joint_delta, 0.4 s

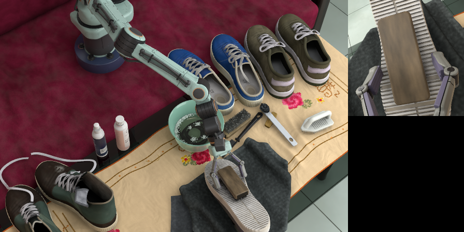R joints 16 75 51 57 39 -9 153, 659 -10 112, 74 -16 -65, -22 -98 -1, 66. Camera 1095 -542 1412, -44 34 -83, 61 79 0

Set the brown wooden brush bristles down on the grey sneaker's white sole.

R527417539572570550526526
